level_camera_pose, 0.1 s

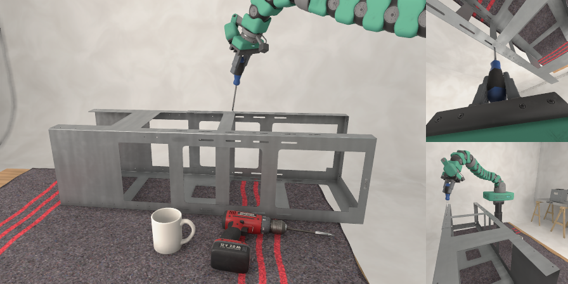R 87 99 1158, -29 88 38, -74 5 -67, 29. Camera 1257, 0 30 95, 100 0 0
R522525540471588538426505433029

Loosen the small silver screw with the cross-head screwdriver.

R522525539466588534446511416019
